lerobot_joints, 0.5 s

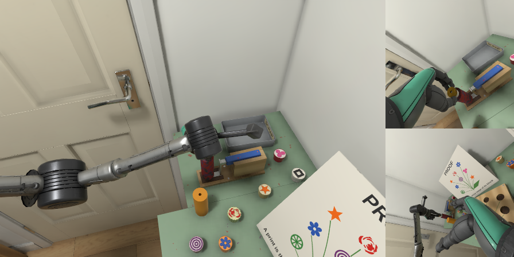R joints 2 22 -8 113 92 -50 42, 440 -46 241, -13 99 10, 95 15 -26, 96, tips 15 -12 123, 21 106 124, 4 106 125, -13 107 122, -28 104 102. L joints 39 17 -11 83 -19 -113 77, 544 364 151, 0 1 -100, -8 -100 -1, 21, tips 15 -29 124, 24 -64 126, 6 -64 125, -10 -43 56, -22 -42 51. Torso joints 319. Base. Camera 473 -11 691, 7 65 -76, 98 -19 -7
{"right_j1.pos": 1.5, "right_j2.pos": 22.4, "right_j3.pos": -7.6, "right_j4.pos": 112.8, "right_j5.pos": 92.0, "right_j6.pos": -50.1, "right_j7.pos": 41.7, "right_grip.pos": 100, "right_thumb_x.pos": 14.9, "right_thumb_y.pos": -12.0, "right_thumb_z.pos": 123.1, "right_index_x.pos": 21.1, "right_index_y.pos": 105.6, "right_index_z.pos": 124.2, "right_middle_x.pos": 3.9, "right_middle_y.pos": 106.3, "right_middle_z.pos": 125.3, "right_ring_x.pos": -12.6, "right_ring_y.pos": 106.7, "right_ring_z.pos": 121.6, "right_little_x.pos": -28.1, "right_little_y.pos": 104.4, "right_little_z.pos": 102.2, "left_j1.pos": 39.0, "left_j2.pos": 16.6, "left_j3.pos": -11.3, "left_j4.pos": 82.9, "left_j5.pos": -19.1, "left_j6.pos": -112.6, "left_j7.pos": 77.4, "left_grip.pos": 22, "left_thumb_x.pos": 15.1, "left_thumb_y.pos": -28.8, "left_thumb_z.pos": 124.4, "left_index_x.pos": 23.7, "left_index_y.pos": -64.5, "left_index_z.pos": 125.8, "left_middle_x.pos": 6.2, "left_middle_y.pos": -64.5, "left_middle_z.pos": 124.7, "left_ring_x.pos": -10.4, "left_ring_y.pos": -43.0, "left_ring_z.pos": 56.0, "left_little_x.pos": -22.1, "left_little_y.pos": -42.0, "left_little_z.pos": 50.6, "t1.pos": 318.5, "forward.pos": 0.0, "left.pos": 0.0, "turn_left.pos": 0.0}

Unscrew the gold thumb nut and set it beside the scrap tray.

{"right_j1.pos": 1.5, "right_j2.pos": 22.4, "right_j3.pos": -7.6, "right_j4.pos": 112.9, "right_j5.pos": 91.9, "right_j6.pos": -50.0, "right_j7.pos": 41.8, "right_grip.pos": 100, "right_thumb_x.pos": 14.9, "right_thumb_y.pos": -12.0, "right_thumb_z.pos": 123.1, "right_index_x.pos": 21.1, "right_index_y.pos": 105.6, "right_index_z.pos": 124.3, "right_middle_x.pos": 3.9, "right_middle_y.pos": 106.3, "right_middle_z.pos": 125.3, "right_ring_x.pos": -12.6, "right_ring_y.pos": 106.7, "right_ring_z.pos": 121.6, "right_little_x.pos": -28.1, "right_little_y.pos": 104.3, "right_little_z.pos": 102.2, "left_j1.pos": 33.8, "left_j2.pos": 20.8, "left_j3.pos": -10.8, "left_j4.pos": 90.9, "left_j5.pos": -12.3, "left_j6.pos": -105.8, "left_j7.pos": 65.6, "left_grip.pos": 29, "left_thumb_x.pos": 15.1, "left_thumb_y.pos": -24.8, "left_thumb_z.pos": 124.6, "left_index_x.pos": 23.7, "left_index_y.pos": -68.5, "left_index_z.pos": 126.0, "left_middle_x.pos": 6.1, "left_middle_y.pos": -68.6, "left_middle_z.pos": 125.3, "left_ring_x.pos": -10.7, "left_ring_y.pos": -42.4, "left_ring_z.pos": 55.8, "left_little_x.pos": -21.7, "left_little_y.pos": -42.0, "left_little_z.pos": 50.5, "t1.pos": 318.5, "forward.pos": -0.1, "left.pos": -0.2, "turn_left.pos": 0.0}
